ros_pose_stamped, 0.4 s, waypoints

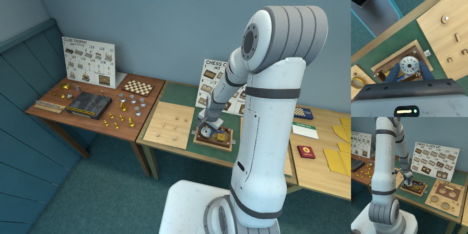R 453 98 89, 0 2 -100, 51 86 2, 53. Base. Camera -3 166 764, 60 13 -79, 21 -98 0
pose: {position: {x: 0.4532, y: 0.0983, z: 0.0889}, orientation: {x: -0.263, y: -0.965, z: -0.010, w: 0.002}}
gripper: {position: 0.0528}
base: {forward: 0.0000, left: 0.0000, turn_left: 0.000}

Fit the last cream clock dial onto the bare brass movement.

pose: {position: {x: 0.4632, y: 0.0180, z: 0.0768}, orientation: {x: -0.365, y: -0.931, z: -0.006, w: 0.004}}
gripper: {position: 0.0469}
